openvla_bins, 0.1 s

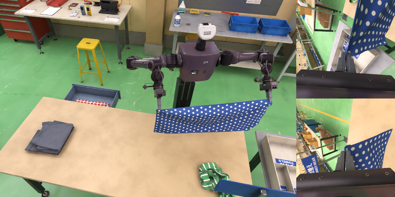R 74 62 1294, 7 100 -7, -7 7 99, 2. L 823 12 1354, 7 100 -6, -13 7 99, 2. Base. Camera 2217, 1 -70 -72

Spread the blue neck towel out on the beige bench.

129 128 128 128 128 128 10 129 128 128 128 128 128 0 128 124 127
